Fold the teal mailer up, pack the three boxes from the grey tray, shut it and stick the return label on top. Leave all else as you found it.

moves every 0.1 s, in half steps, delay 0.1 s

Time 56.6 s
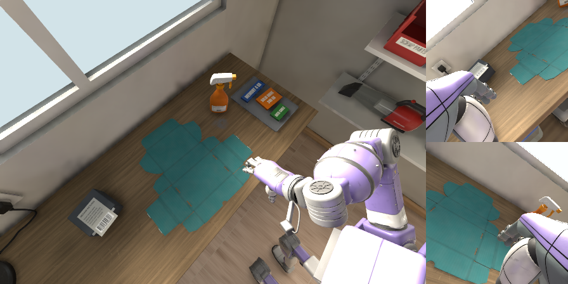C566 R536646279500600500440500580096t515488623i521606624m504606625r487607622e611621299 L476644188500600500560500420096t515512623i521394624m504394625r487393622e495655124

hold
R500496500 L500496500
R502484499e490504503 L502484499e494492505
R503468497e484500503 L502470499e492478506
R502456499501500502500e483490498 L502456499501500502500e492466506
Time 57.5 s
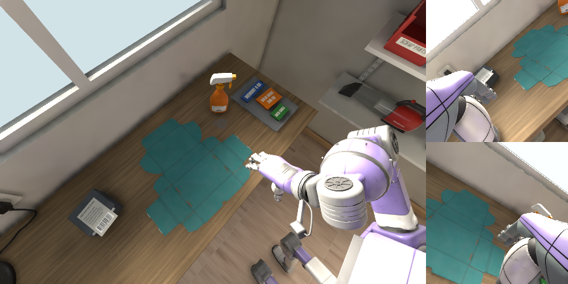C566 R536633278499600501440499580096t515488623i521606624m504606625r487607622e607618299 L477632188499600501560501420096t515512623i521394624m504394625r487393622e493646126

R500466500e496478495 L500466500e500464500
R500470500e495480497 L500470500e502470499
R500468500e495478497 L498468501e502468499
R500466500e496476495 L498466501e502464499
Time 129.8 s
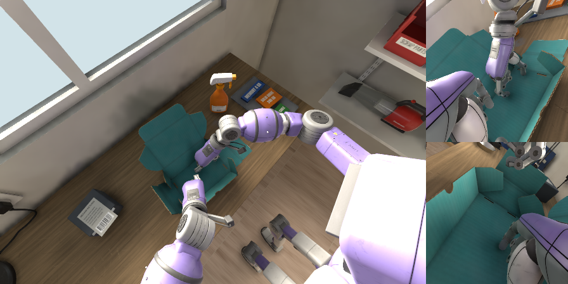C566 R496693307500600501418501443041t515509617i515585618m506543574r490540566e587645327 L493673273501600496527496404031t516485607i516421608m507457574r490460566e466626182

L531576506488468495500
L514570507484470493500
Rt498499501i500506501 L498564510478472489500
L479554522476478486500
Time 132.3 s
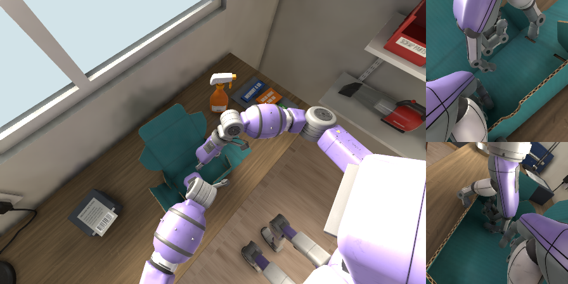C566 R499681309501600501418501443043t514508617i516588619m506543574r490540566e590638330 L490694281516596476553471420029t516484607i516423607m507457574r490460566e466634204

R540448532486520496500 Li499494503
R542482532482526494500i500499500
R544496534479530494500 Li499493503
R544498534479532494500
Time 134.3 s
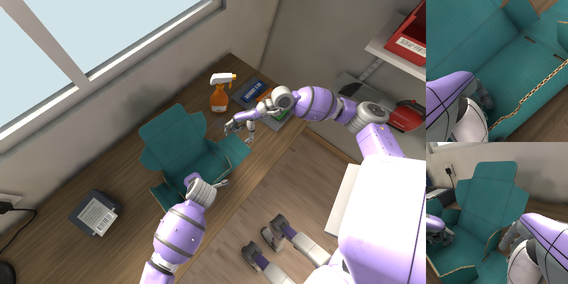C566 R524672328474572436409504542041t515508617i515585618m506543574r490540566e632642333 L490694281516596476552471420030t516484607i516423607m507457574r490460566e466634203

R488512502477526503500
R487512500476526502500
R486512501476526502500 Li498487503
R487512500477528503500e513500497 Lt500500499i498486503
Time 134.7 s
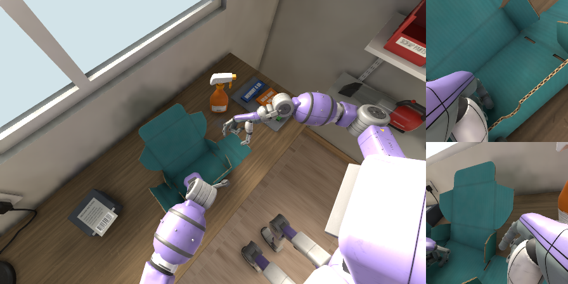C566 R521674328461561431418510556041t515508617i515585618m506543574r490540566e634644332 L490694281516596476552471420030t516484607i516423607m507457574r490460566e466634203

R487512500477528503500e512498498
R487510500477526503500e509500498
R493508501484514503500 Li498486503
Lt499501500
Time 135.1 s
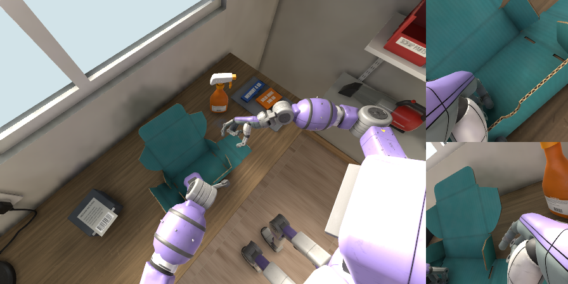C566 R518675327444546431431519569041t515508617i515585618m506543574r490540566e636644331 L490694281516596476552471420029t516484607i516423607m507457574r490460566e466634203

Li498485503
R497502503
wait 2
R497502503
R495502504500502497500 Li498484503
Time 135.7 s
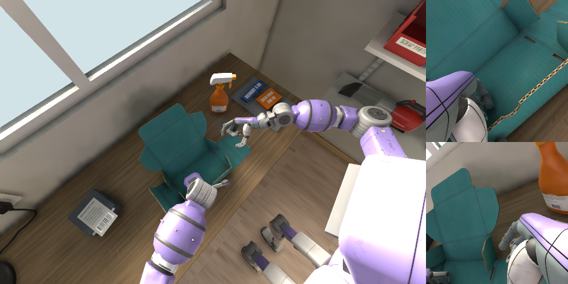C566 R518675327444545431431520569041t515508617i515585618m506543574r490540566e636645331 L490694281516596476552471420030t516485607i516423607m507457574r490460566e466634203

hold
R497504503500500500500
hold
hold
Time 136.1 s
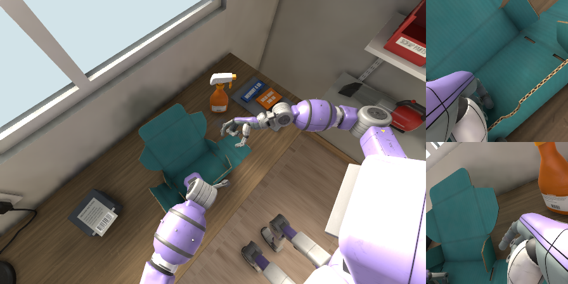C566 R518676328443546431431520570041t515508617i515585618m506543574r490540566e635644331 L490694281516596476552471420030t516485607i516422607m507457574r490460566e466634203

Rt500499501i500502500m500500501 Li498484503
Rt501489503i501514500m499504512r500500505
Rt501472501i503529496m498527535r498509529
Rt501465493i505532492m498564537r497547547
Rt499469487i505529489m499577518r493580533 Li498483503
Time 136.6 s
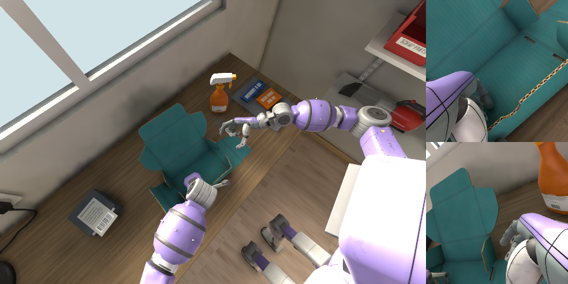C566 R518676328443546431431520570066t516495620i516601618m505550592r490540577e635644331 L490694281516596476552471420030t516485607i516422607m507457574r490460566e466634203

Rm500553499r499576506
Rm500523494r503538493
Rt500498497m500510496r503515492 Lt500500499
Rr501507496
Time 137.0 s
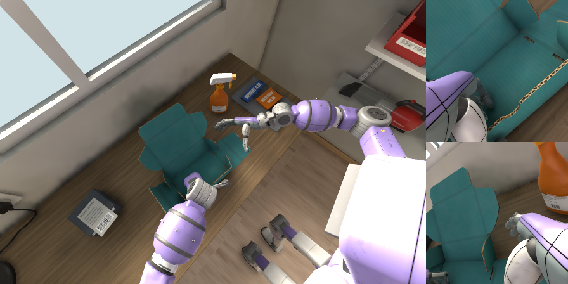C566 R518676328443546431431520570096t515464608i521630607m504625611r486624609e635644331 L490694281516596476552472420031t516485607i516421607m507457574r490460566e466634203

R477510503497500497500t500504504i500495504m500497503r500499502
R441524504491502492500i500495505r500496504
R416530489488502489500t500504504i500495505 Li498485503
R415524463492500491500t500502501i500498501m500500501 Lt500501500
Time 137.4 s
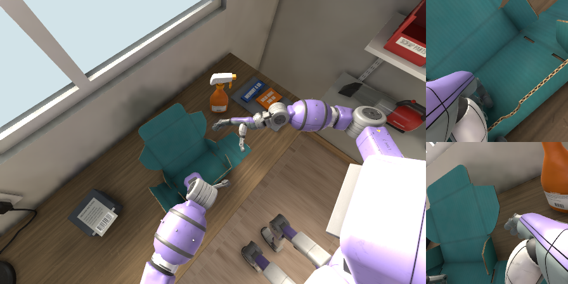C566 R512678328444545430432524570096t515467610i521626610m504626612r487626609e629646332 L490694281516596476553472420031t516484607i516420607m507457574r490460566e466634203

R446516444498504494500t500507504i500495502m500498501 Li498486504
R495510437500514497500t500501501i500499501m501500500
R526506437503518503500t500502501i501497502m500498500
R528508443505520506500t500497498i501501499m500501500
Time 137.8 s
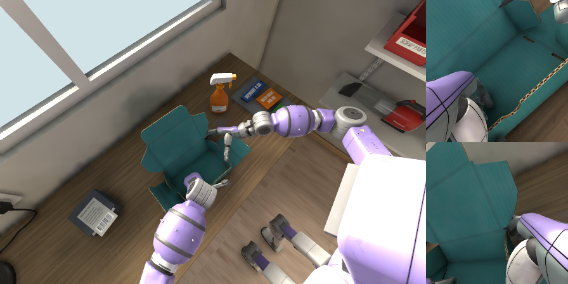C566 R503681316442546433438529573096t515471613i521624612m504624613r487625610e622648332 L490694282516596477552472420031t516485607i516420608m507457574r490460566e466634203

R518510462506516508500t500498499e527540483 Li498487504
R509512480509508508500e517528486
R504514492509502508500i500498502m498495502 Li499487503
R500514497508500506500m498494503 Li498487503
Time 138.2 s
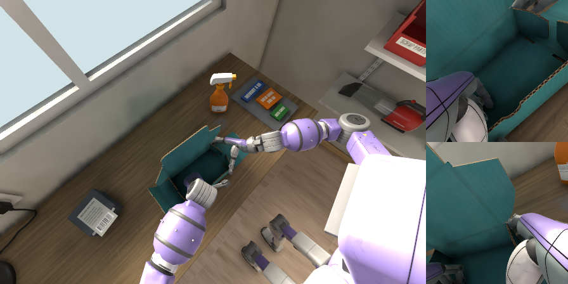C566 R506683310434546441443521580096t515470612i522626610m505629611r487626609e626654329 L490694282516596477552472420031t516485607i516421608m507457574r490460566e466634203

R499514498t500501500i499498501m499495502r500497502
Rt498505503i499497502r500496503
R497510497500500500500t497509506i499495503m499495502 Li498488503
Rt497511506i499494503m499494502
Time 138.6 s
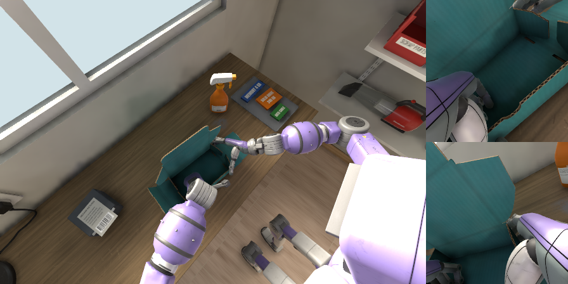C566 R506683310432546443443516581096t518468611i521627610m505628612r487624611e627656328 L490694282516596477552472420031t516485607i516421608m507457574r490460566e466634203

Rt497510506
hold
Rt496508504i500494503
L499512498
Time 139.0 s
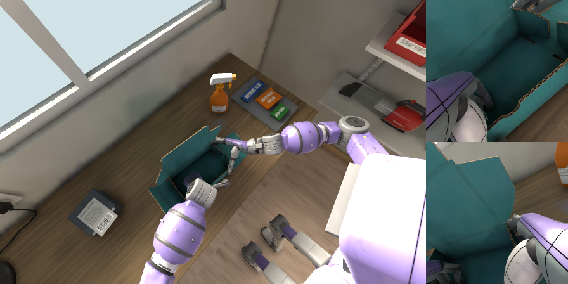C566 R506683310432546443443516581096t520474615i521625610m505627612r487624611e627656328 L490694282516596477552472420031t516485607i516421608m507457574r490460566e466634203

L497498500i499488503
Ri499496503 L499490498
Rt496505502 L503488495i499492501
Rt495504502 L508468491i499497500
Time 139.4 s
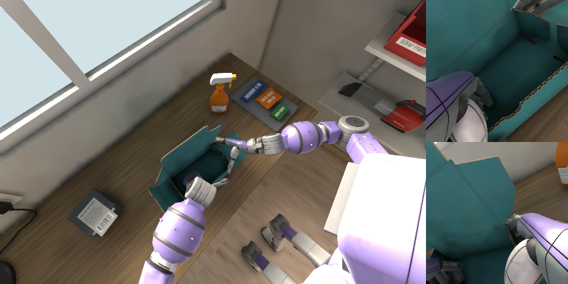C566 R506683310432546443443516581096t520475615i521625611m505627612r487623611e627656328 L490692282516595475552470420034t516485607i515414610m507457574r490460566e466633204

Rt495503501i500497501m499497501 L506432492i500504499
Rt495502501i500498501 L501412494503504500500i501509498e494458487
L491418492510512502500i502509498e496460473
L481438490517518504500i501506498
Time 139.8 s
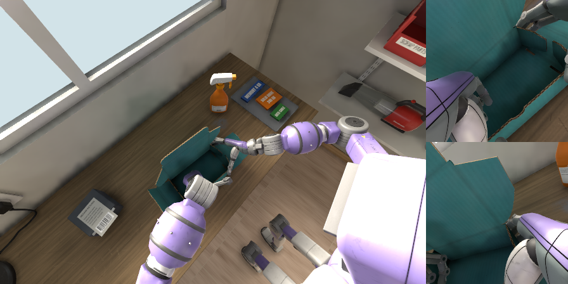C566 R506683309432546443443516580096t520473614i522624611m505626612r487623612e627656328 L491680280516595475551470420034t516485607i515416609m507457574r490460566e465628202

L474466490522520505500
Rt496502501i499499501 L470482491525522505500
Rt496501500i499500500m499498501 L468490490525524505500
Rt496500500 L468490490525524505500
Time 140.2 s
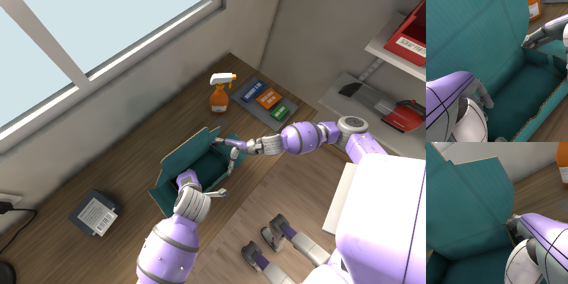C566 R506683309432546443443516580096t520472614i521625611m505626612r487623612e627657328 L485671278509599490538487408031t516485607i516421607m507457574r490460566e465626187

L470490491527524504500
R501510502t496503502 L470490491527524504500
Ri500498501 L467488491525522505500
Ri500499501 L468490490525522505500
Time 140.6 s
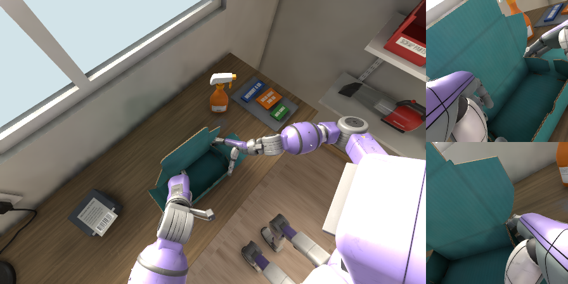C566 R506684309432546443443516581096t520471613i521625611m505626612r487623612e627657328 L478668277506600508521507402031t516485607i516421607m507457574r490460566e468627174

Rt495502501 L468490490527524504500
L468490490528524506500
Ri499499500 L467490491526524507500
L467490491525524505500
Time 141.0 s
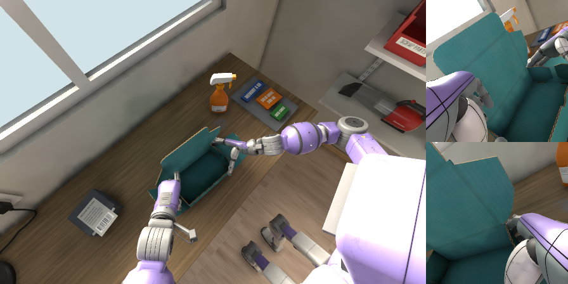C566 R506684309432546443443516581096t520470613i522625611m505626612r487623612e627657328 L471666276505596527503526404031t516485607i516421607m507457574r490460566e471627165

L467492491525522505500
L453492500522518505500
Rt495504502i500498501 L428490513514512504500
L418494529507508502500
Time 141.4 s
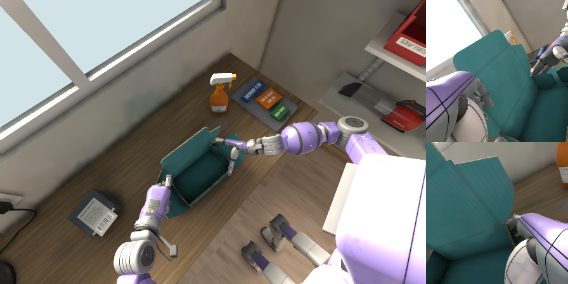C566 R506684309432546443443516581096t520470613i521625611m505626612r487623612e627657328 L462663276507591541488542410031t516485607i516421607m507457574r490460566e472628164

L426498543e477512560
Rt496505503m499497501 L445502543e480508558
L469502531
Rt495506503i499496503 L486504517
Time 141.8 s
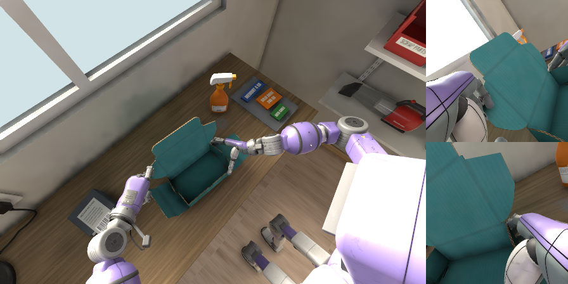C566 R506684310432546443443516581096t521470613i521627610m505626612r487622612e627657328 L448663284508590543486544411031t516485607i516422607m507457574r490460566e468631176

Rt494507504i499495503m499497501r501498501
L507492486500502500500
L522476461498506501500
Rt494507504 L534464441498508501500
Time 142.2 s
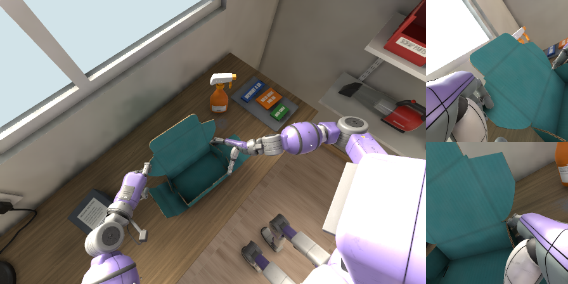C566 R506684310432546443443516581096t521471613i521627610m504625612r487622612e627657328 L448663285508590543485544411031t516485607i516422607m507457574r490460566e468631176

Rt494508504i500495503 L539462437497508500500
L539464437496510498500
Rt494506503i500497502 L537462438497510500500
L530470452497508500500
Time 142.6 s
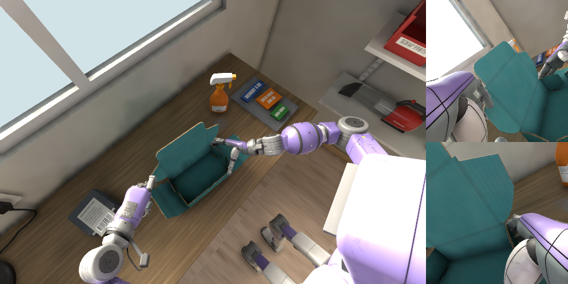C566 R506684309432546443443516580096t521472614i521623612m504624613r487622612e627657328 L456654270510591540479542412031t516485607i516422607m507457574r490460566e473626161

Ri500498501 L517486476
Rt495504502
Rt494503502i500499501r500499500
Rt494502501m500499501 L498500501
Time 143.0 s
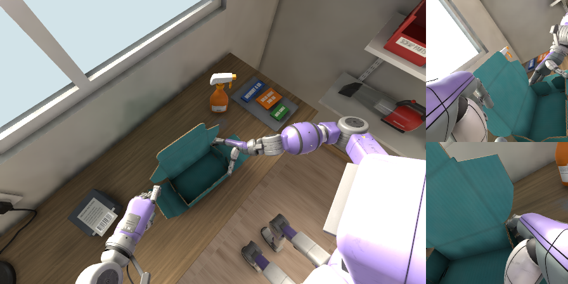C566 R506684309432546442443517580096t521472614i521623612m504624613r487622612e627657328 L459651265511591539476541412031t516485607i516422607m507457574r490460566e475625158

Ri499500500
Rt494502501r500501500
Rt494502501 L500498500
Ri500501500
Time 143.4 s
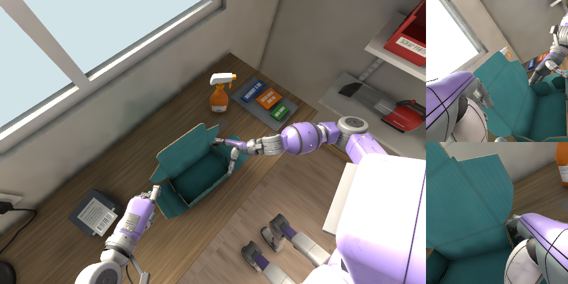C566 R506684309432546443443516580096t521470613i521624612m504624613r487622612e627657328 L459651265511591539476541412031t516485607i516422607m507457574r490460566e475625158

Rt494502501r500499500
hold
Rm499500500
Rt494502501r500501500
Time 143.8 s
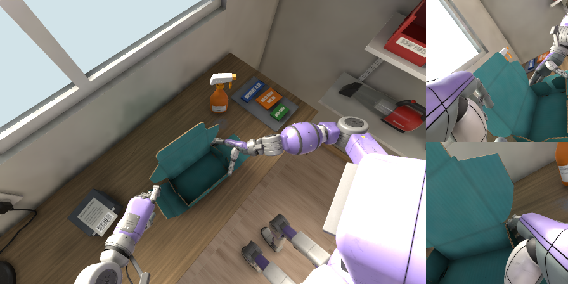C566 R506684309432546443443516580096t521469612i521625611m504624613r487622612e627657328 L459650265511591539476541412031t516485607i516422607m507457574r490460566e475625158

Rt500501500i501503499m500503501r499496504
Rt500501500i502499502m501496505r498496504
Rt500501501i503497503m501496505r498495504
Ri502496504m500501502r498495504
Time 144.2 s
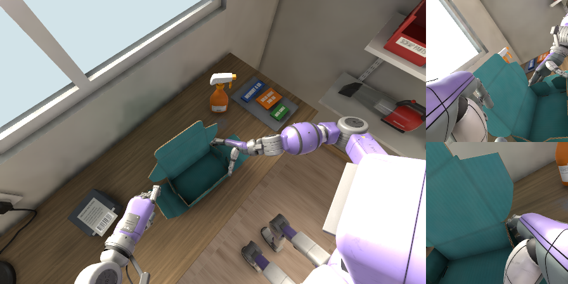C566 R506684309432546443443516581096t522468611i523627611m505625616r486620614e627657328 L459650265511591539476541412031t516485607i516422607m507457574r490460566e475625158

Ri501498502m499504500r499495504
Ri499500500m499506498r500496504
hold
hold
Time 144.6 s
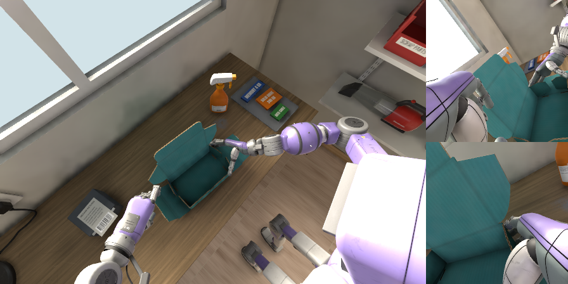C566 R506684309432546443443516581096t524469612i524626613m504629616r485617618e627657328 L459650265511591539476541412031t516485607i516422607m507457574r490460566e475625158

Ri498503498m500498500r501510494
Ri497504496r502510494
Ri497504495r502510494
R500504503i498503496r500503498
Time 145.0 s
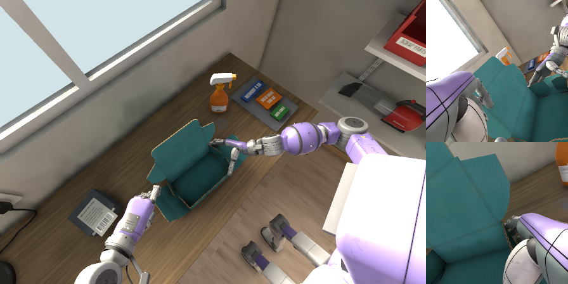C566 R506684309432546443443516580096t524469612i521629610m504628616r486625614e627657328 L459650265511591539476541412031t516485607i516422607m507457574r490460566e475625158

Ri501500500r499499501
Ri502497503r499497502
Ri502496504m501499501 Lt500500502i499499503
Ri502495505m501498501 Lt501505509i498493511
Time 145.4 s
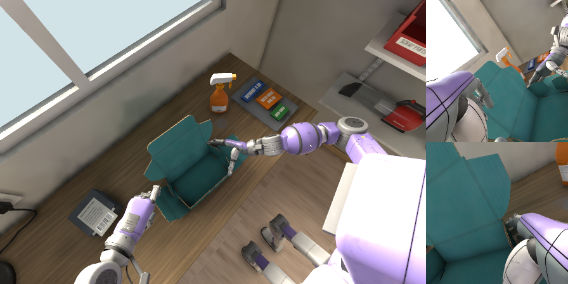C566 R506684309432546443443516580096t524468611i521631608m504629615r486626613e627657328 L459650265511591539476541412031t516485607i516422607m507457574r490460566e475625158

Ri502495505m500499501 Lt502514515i499483516
Ri502494505 Lt500522513i500478511
Lt497521506i501484504
Lt500513501i501493500
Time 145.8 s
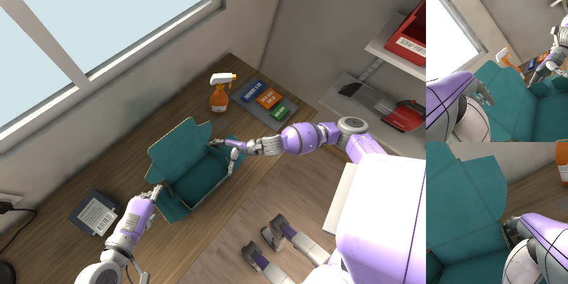C566 R506684309432546443443516581096t524468611i523627612m504627616r486625614e627657328 L459650265511591539476541412055t517499622i514402624m507457574r490460566e475625158

Lt499505500i501498500
hold
Lt499500500
Lt500496502
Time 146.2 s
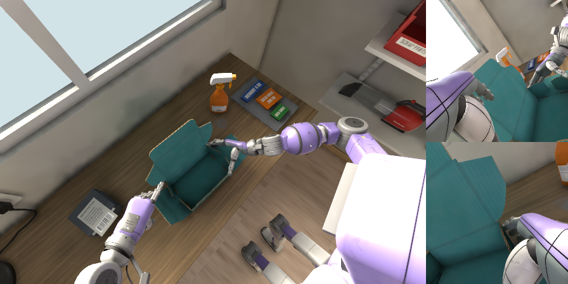C566 R506684309432546443443516581096t524468612i524626613m504627617r486625614e627657328 L459650265511591539476541412072t515512623i515394624m507457574r490460566e475625158

L507506505497504503500t500491502i500505502
L516512513491510505500t500488501i500511502
L524518519488514507500t500488500i500511501
L525520521487516506500t500490500i500511500
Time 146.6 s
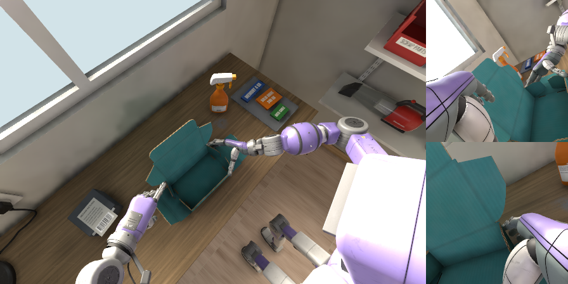C566 R506684309432546443443516581096t524468612i524626613m504627617r486625614e627657328 L461652266511593536473538412059t516503625i515401626m507457574r490460566e474625160

L527520520487516506500t499490500i499510500e484500534
L524518519488514507500t499488500i499511500
L527518520488514507500t500489500i500511500
L527520520487516506500t500491500i500510500
